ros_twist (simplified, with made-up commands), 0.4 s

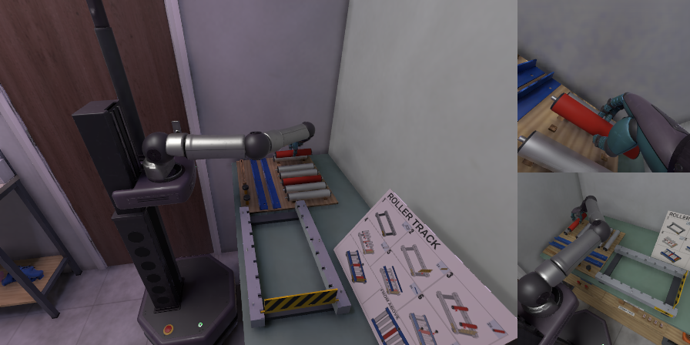R 651 317 104, 0 16 -99, 1 99 16, 30, tips 15 25 124, 24 70 125, 6 70 125, -10 42 56, -22 42 51. Base. Camera 325 -833 745, 9 83 -55, 99 -13 -3

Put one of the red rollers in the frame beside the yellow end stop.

twist: {linear: {x: -0.049, y: -0.202, z: 0.034}, angular: {x: -0.09, y: 0.00, z: 0.00}}
gripper: {position: 0.016}
thumb: {thumb_x: 0.000, thumb_y: 0.000, thumb_z: 0.000}
index: {index_x: 0.000, index_y: 0.000, index_z: 0.000}
middle: {middle_x: 0.000, middle_y: 0.000, middle_z: 0.000}
ring: {ring_x: 0.000, ring_y: 0.000, ring_z: 0.000}
little: {little_x: 0.000, little_y: 0.000, little_z: 0.000}
cmd_vel: {linear: {x: 0.000, y: 0.000}, angular: {z: 0.000}}
